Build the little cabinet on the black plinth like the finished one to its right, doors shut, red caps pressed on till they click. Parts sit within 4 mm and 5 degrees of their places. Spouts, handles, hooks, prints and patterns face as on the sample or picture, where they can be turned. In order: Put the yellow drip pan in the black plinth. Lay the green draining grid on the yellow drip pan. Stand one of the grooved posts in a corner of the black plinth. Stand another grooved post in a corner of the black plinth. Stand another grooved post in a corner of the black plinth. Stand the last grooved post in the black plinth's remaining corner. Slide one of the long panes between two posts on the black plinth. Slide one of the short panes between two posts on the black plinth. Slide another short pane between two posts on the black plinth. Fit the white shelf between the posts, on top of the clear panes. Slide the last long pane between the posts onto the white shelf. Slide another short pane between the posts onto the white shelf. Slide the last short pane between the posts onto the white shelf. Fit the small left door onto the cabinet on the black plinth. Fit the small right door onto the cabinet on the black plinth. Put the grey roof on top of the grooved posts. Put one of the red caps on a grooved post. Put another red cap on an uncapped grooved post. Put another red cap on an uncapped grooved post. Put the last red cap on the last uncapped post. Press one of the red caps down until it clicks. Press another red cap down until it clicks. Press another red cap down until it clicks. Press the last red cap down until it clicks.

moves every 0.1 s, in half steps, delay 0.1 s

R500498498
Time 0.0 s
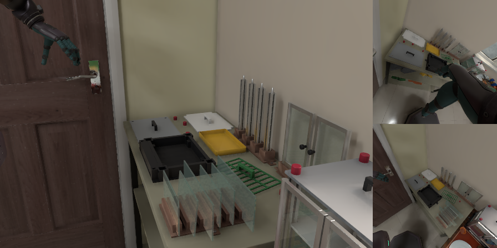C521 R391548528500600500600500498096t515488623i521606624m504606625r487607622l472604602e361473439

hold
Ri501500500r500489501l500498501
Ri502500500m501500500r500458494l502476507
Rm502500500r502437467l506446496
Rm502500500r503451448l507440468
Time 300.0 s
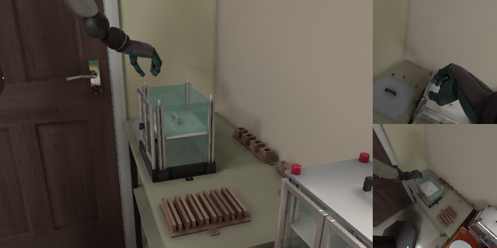C521 R467556522511592537592476530021t515529624i521565625m504565625r488566622l472567609e395441468

R497554641491502511500
R497566637483504510500
R496580629476506506500
R497592619470506505500
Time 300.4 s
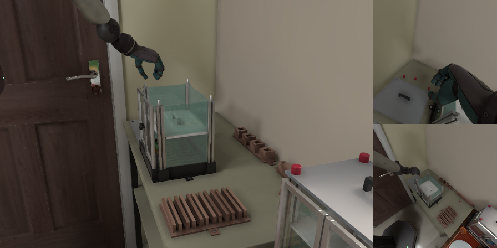C521 R467564545504594535594485530021t515529624i521565625m504565625r488566622l472567609e397450486

R496606605466504503500
R497616591466504501500
R497628573466502501500
R497636557470502503500
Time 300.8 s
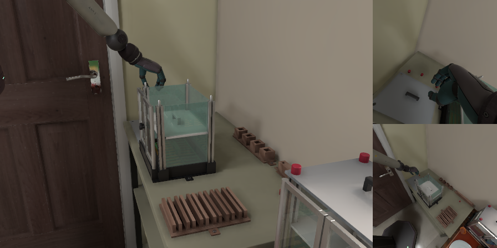C521 R466581562502598518595493529021t515529624i521565625m504565625r488565622l472567609e388466512

R497636536474502502500
R498628522482502502500
R499602510488500501500
R498574502
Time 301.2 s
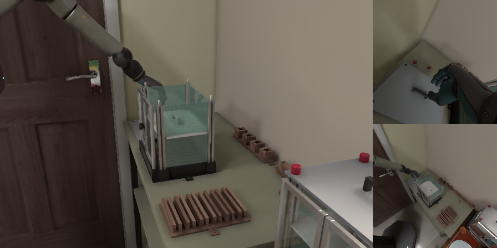C521 R466602569500600503596499529021t515529624i521565625m504565625r488565622l472567609e383489527

R498542498
hold
hold
hold
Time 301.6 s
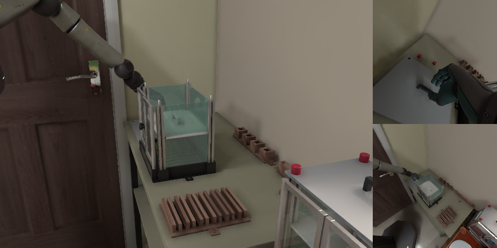C521 R466612570500600500596500529021t515529624i521565625m504565625r488565622l472567609e384498529

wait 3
R500496498
hold
hold
R500512496
R500528496
R497542494500502498500
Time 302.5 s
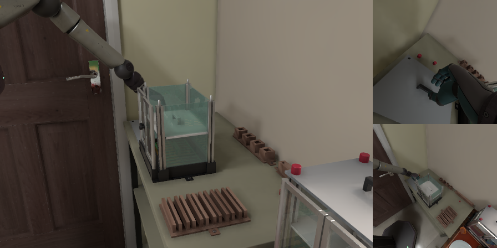C521 R466613570500600500596500529021t515529624i521565625m504565625r488565622l472567609e384499529

R498544496
R498532496
R498516498500500500500
hold
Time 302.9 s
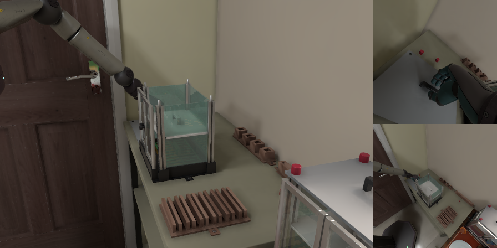C521 R466619569501600500596499528021t515529624i521565625m504565625r488565622l472567609e383505531

hold
hold
Rt501510500i500494500m500495500r500495500l500509500
hold
Ri500494500m500496500r500496500
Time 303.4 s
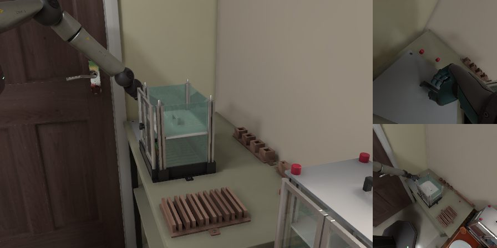C521 R466620569500600500596500529018t515531624i521564625m504564625r488564622l472569609e384505531

Rt501510499i500494500
Rt501513497
Rt501517496i500494500
Rt501518494i500493499m500499500
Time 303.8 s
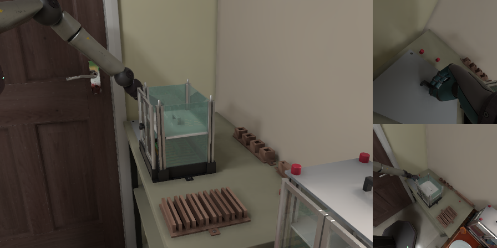C521 R466619569500600500596500529008t516537625i521559626m504560625r488561622l472576609e384505531

Rt500515495i500491498m500497500r500499499
Rt498510496m500495499r500497499
Rt497506497m500494498r499496498
hold
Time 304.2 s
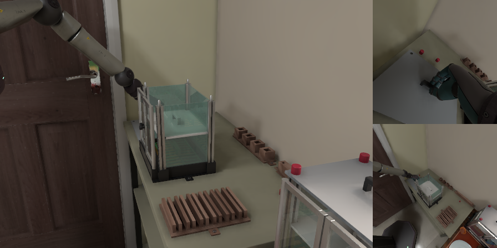C521 R466619569500600500596500529007t515538625i522559627m504560626r487561622l472576609e384505530

hold
hold
R498490496
R498476496t498506498m500502500r501502501
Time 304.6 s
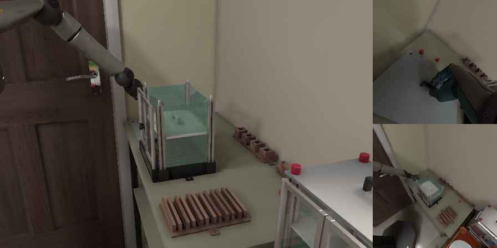C521 R466619569500600500596500528007t514535625i522557627m504558625r487559621l472576609e384505531

R498456498t498509497r502503502
R500432500t498513496m501503499
R500402500t499517495r501500501
R500376498t501520493m501499498r500496499
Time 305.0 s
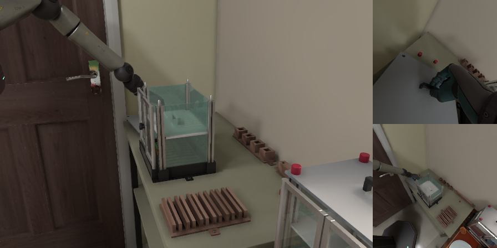C521 R466613569500600500596500529008t512536625i522557627m504562625r488564623l472576609e383501530

R500356498t502521493m500495499r500492497
R500348496
R499344492
R501344488t497501499m499497500
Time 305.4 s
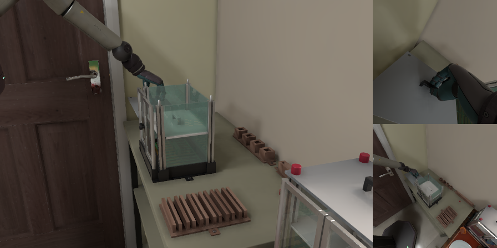C521 R466589569500600500596500529007t514540625i522561628m504562626r488560622l472576609e380481525

R506346477m499495499
R511350465t496502498m499494499r500495498
R517358444m500495499
R523368425t498509497m501497499r500497499
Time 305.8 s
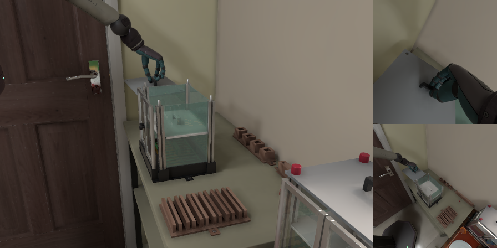C521 R467568566500600500596500529008t512533625i522555626m503558625r488558621l472576609e378468519

R529386405500500498500t500515495i500494498m502499498r500497499
R536404388
R540426374
R545446361t499509499m499502501
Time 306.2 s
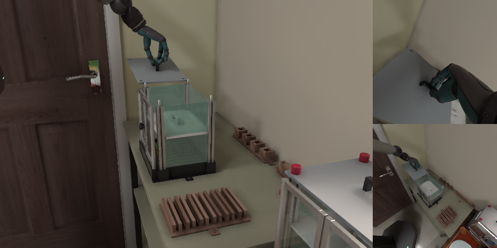C521 R472550553501600501596498529007t514536624i523558627m505559625r488555620l472576609e378454507

R547472343t496511498m497503501
R554492330t491512498m497503502
R556508328t489513496m500500501
R554522328t486512495m501499500
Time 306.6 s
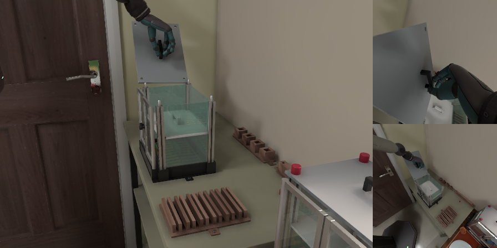C521 R479541533503600502596497529007t519539626i524560628m502561626r488554620l472576609e383445492

R551532340t487508495
R547536359
R544548369494500501500t489505496
R531546403t498498500
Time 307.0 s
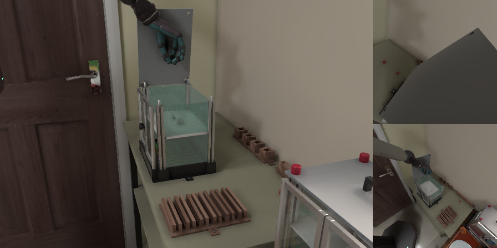C521 R488545508501600501596499529000t506545622i522550625m503560626r488554620l472576609e391442477

R514548438t500496502
R507546467
R503532486t501499501
R499518494
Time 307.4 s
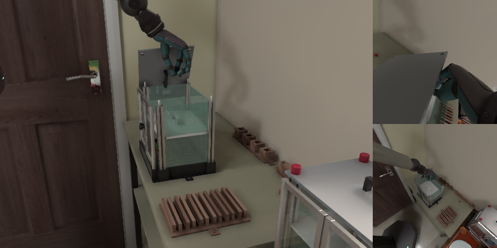C521 R491552498501600500596498529000t506541623i522549624m503560626r488554620l472576609e398444469

hold
hold
hold
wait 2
R501488488t509492501i499510501r500507502l500490500
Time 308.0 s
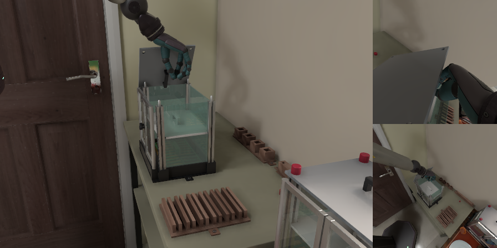C521 R491554498502600500596498529000t506541623i522549624m503560626r488554620l472576609e400445469

R504478478500502502500t509485501i500518501m501507499r500514502l501494500
R510458461500504504500i499515501
R511442451501510506500i500509500
R512426453501522508500
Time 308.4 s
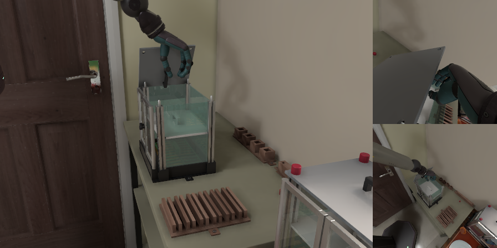C521 R492551496501600500596499528021t515529624i521564625m504565625r488566622l473570609e399444467

R509418463501534510500
R502420476499544514500
R500422484499548514500
R499428488500550516500
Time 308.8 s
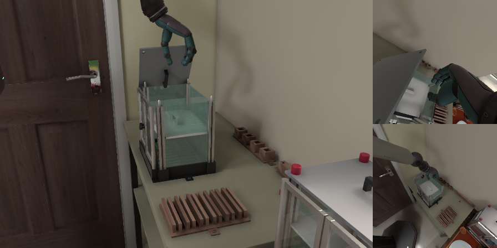C521 R493540489496600501599504514026t515526624i521567625m504567625r488568622l473570609e394441470

R497434492501552514500
R498444496503552514500
R496454500505550514500
R494464503506550516500
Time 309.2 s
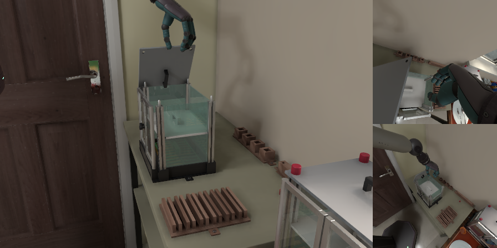C521 R493529488488599504598513486026t515526624i521567625m504567625r488568622l473570609e390441477

R493472507507550515500
R491478509509550513500
R491484511509550513500
R489490515511550513500
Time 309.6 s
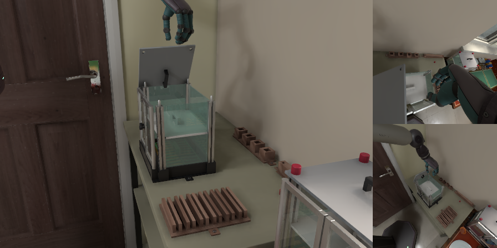C521 R492524490482598512589521461026t515526624i521567625m504567625r488568622l473570609e390443482

R489494515511550513500
R490500517513550513500
R490504519513548513500
R488506521513548513500
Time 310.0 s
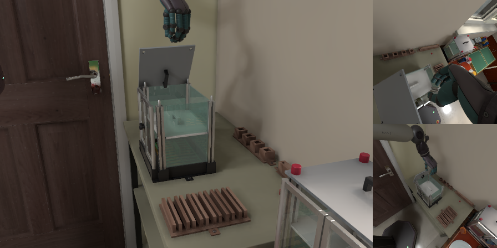C521 R491523493480595523574530439026t515526624i521567625m504567625r488568622l473570609e392446485

R488508521513548513500
R486508519513550513500
R486508519513550513500
R488508519513548511500
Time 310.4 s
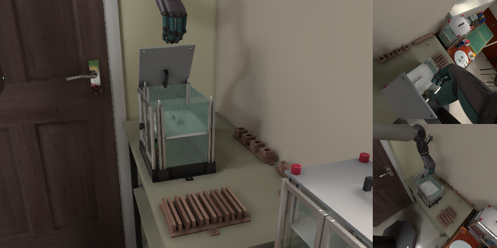C521 R489524497482592535553539425026t515526624i521567625m504567625r488568622l473570609e394449488

R488506519513542511500
R489506515511534509500
R493504509507524505500
R494502505504514504500
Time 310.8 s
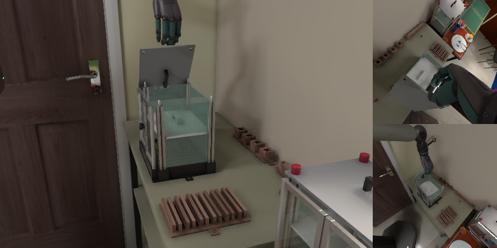C521 R487525501486588545531547417026t515526624i521567625m504567625r488568622l473570609e396451489

R496500500
hold
hold
R498508502t500504500i500497500m500497500r500496500l500497500
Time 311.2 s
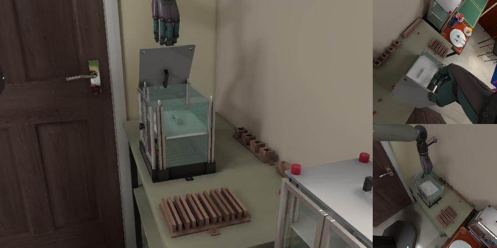C521 R487525502488587547525549416026t515526624i521567625m504567625r488568622l473570609e396451489

R497518508t500508499m500499500
R493528515t500503500m500498500
R494534519t500508498i499496499m500498500
R492534521t500498500i499500500m500501500
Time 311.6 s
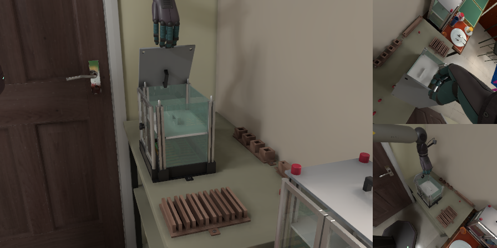C521 R487529504488587547525549417018t515531624i521564625m504565625r488564622l473567609e397452490

R492534521t500505499i500497500m500499500
R492532519t500496501i500501500
R494528517i500501500
R495520511
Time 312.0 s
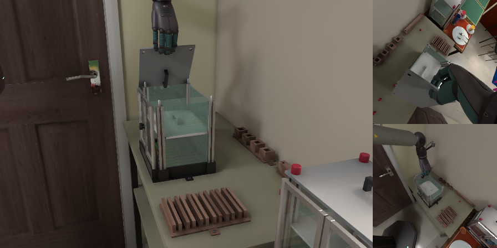C521 R486534507487587547525549417015t515533624i521563625m504564625r488564622l473567609e397454492

hold
hold
hold
hold
Rt501511500i501494500m499494501r500493500l500503500
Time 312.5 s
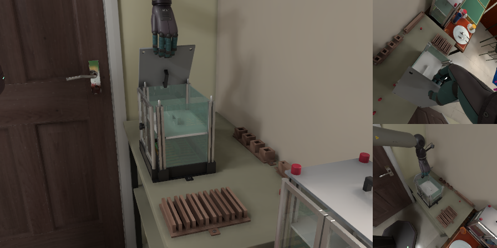C521 R485536509488587547525549417018t515530624i521564625m504564625r488564622l473567609e397454493

hold
Ri500494500m500493500r500494500
Ri499494499
Rt500504499i499495500r500497499
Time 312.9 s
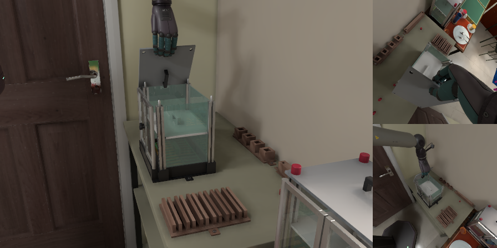C521 R485536509488587547525549417004t516539625i521558625m504557626r488558622l473570609e397454493

Rt499506497i500494499m500496498r500496499
Rt499509496i500494499m500496498r499495499
Rt499510496i500494499m500495498
Rt500514495i500494499
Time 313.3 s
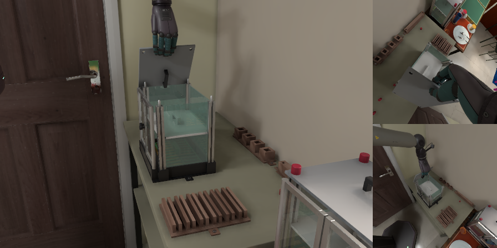C521 R485536509488587547525549417002t515538624i521555626m504555625r487555622l472570609e397454493

Rt500517494i500494498r501499498
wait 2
R498492496
R498486498
R498478500496500498500
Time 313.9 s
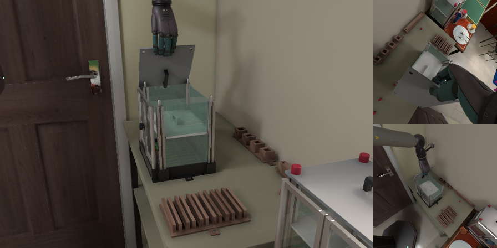C521 R485536509488587547525549417001t515539624i522555626m504555625r487556621l472570609e397454493

R496472504492500499500
R495470509488500497500
R493470513484500498500
R493474513484498498500
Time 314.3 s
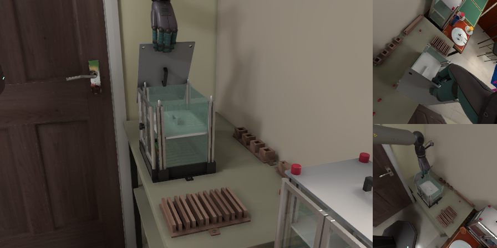C521 R485533509488589544526546415001t515539624i522555626m504555625r487556621l472570609e396454494

R495478511488498499500
R496484504492500499500
hold
R498494498498500500500
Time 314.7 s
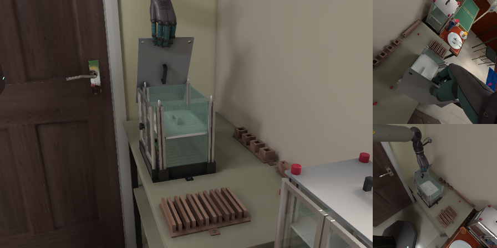C521 R485530511489592537527539412001t515539624i522555626m504555625r487556621l472570609e394455497

hold
hold
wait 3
R498500496
hold
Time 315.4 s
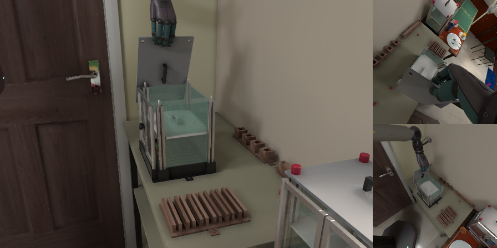C521 R484529512489592536527538411001t515539624i522555626m504555625r487556621l472570609e394455497

hold
hold
hold
R494494505498500498500
R491492515494498499500
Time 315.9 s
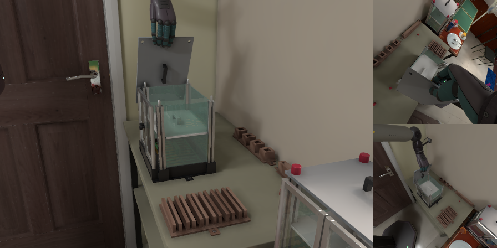C521 R484530512489592536527538411001t515539624i522555626m504555625r487556621l472570609e394455497

R489488531490498497500
R486486544485496495500
R485484552483496494500t498504499i499501500m501500500r500501502
R483484554481496494500t497506499i498503500m501501500r501501502
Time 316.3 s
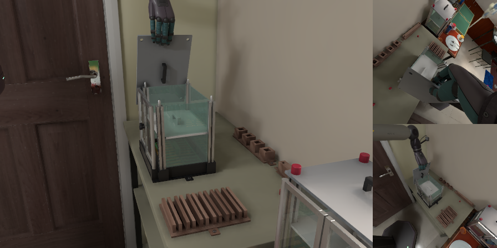C521 R483528517490595531529532410001t515539624i522555626m504555625r487556621l472570609e393456500

R481482556481494494500t498509498i498503500m501501499r501501502
R479484558481492494500t498511496i498501499m501499498r500499500
R480486562481480492500t499511496i499497499m500496498r499498498
R478488566483470492500t498510495m499493498r499499498
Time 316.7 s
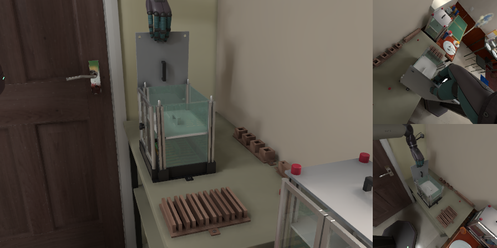C521 R480526526493598520533522408002t515542624i519560626m505558625r488557623l473570609e391460505

R480490564485458491500t497500499m499496500r500500499
R481492558489454493500t496499499m499495500
R483496554491450493500m500495499
R485496550491448493500t498504498m501495498
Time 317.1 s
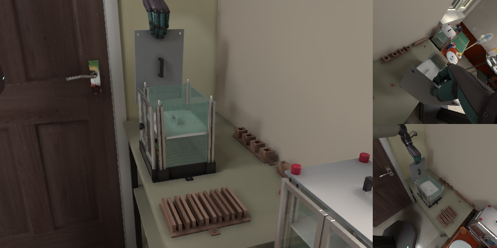C521 R478525536494599511553512416003t513538624i519558626m503556626r487556621l473570609e386461510

R486498548491448493500t499508497m502496497
R490498545493448491500t500511497m502497497
R492500543493448491500
R494500541495448490500
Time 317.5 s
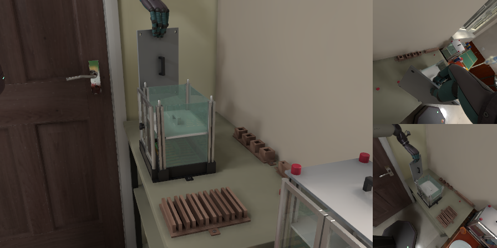C521 R476526543496600505575506434002t513540624i519558626m505556625r487556621l473570609e381459511

R496500539495448490500
R500502538495448490500
R500504538497448490500
R504504538497448490500
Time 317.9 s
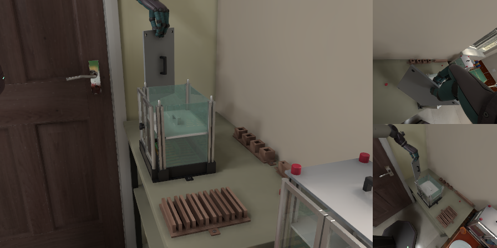C521 R476526550500600501591501458002t513541624i519558626m505557625r487556621l473570609e377457511

R506506538497448490500
R508510539497448490500
R516516543497448490500
R522522546499448492500
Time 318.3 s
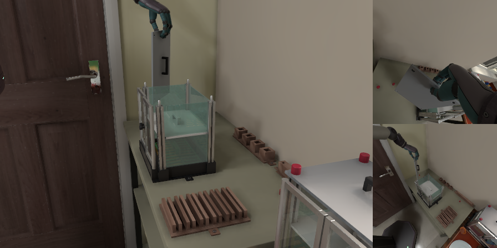C521 R477528557505600499599495485002t513541624i519558626m505557625r487556621l473570609e376455509

R533530549499452494500
R539538553502454496500
R543542554502456498500
R543544554502456498500
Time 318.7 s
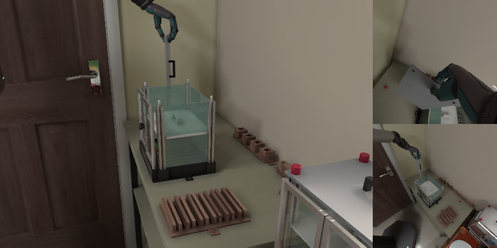C521 R483534565508600500599492512002t513541624i519558626m505557625r487556621l473570609e381457508

R545544554502458498500
R545544554502458498500
R543542552502460500500
R541538548502462500500
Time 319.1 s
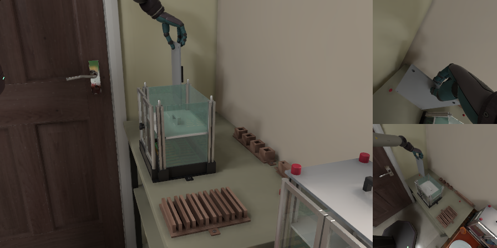C521 R490541574508600502593492535002t513541624i519558626m505557625r487556621l473570609e393464508

R532530537502470500500
R522520524502478498500
R511510513
hold
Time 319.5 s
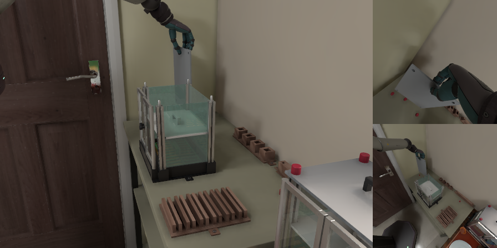C521 R495547581507600504587492549002t513541624i519558626m505557625r487556621l473570609e403473506

R500498500
hold
hold
B496502500
